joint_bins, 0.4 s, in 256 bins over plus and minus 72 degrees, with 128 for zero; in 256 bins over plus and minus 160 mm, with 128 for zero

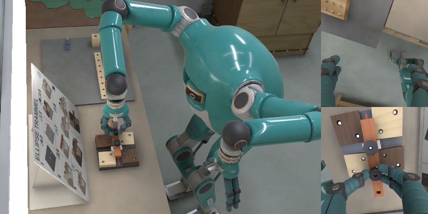R joints 139 36 -103 89 117 -71 96, 490 28 70, -1 0 -100, 93 -38 -1, 15, tips 0 -17 146, 12 14 146, -12 17 147. L joints 68 132 -30 106 -53 95 -78, 353 463 238, 0 0 -100, 0 -100 0, 126, tips 0 75 145, 12 -74 147, -12 -74 147. Torso joints 375. Base. Camera 929 986 1339, -37 -57 -73, -89 46 9

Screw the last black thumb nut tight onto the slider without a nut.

136 125 116 127 138 136 207 1 128 128 128 128 128 128 128 128 128 128 128 128 128 128 128 128 255 128 128 128 128 128 128 128 128 128 128 128 128 128
